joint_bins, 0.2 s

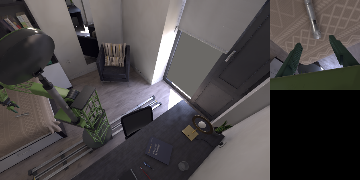R joints -10 73 77 0 31 -21, 990 171 821, 0 0 -100, 52 -85 0, 73. Torso joints 896. Base. Camera -737 554 2345, 14 -62 -78, -96 -26 4

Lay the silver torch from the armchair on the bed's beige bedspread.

done
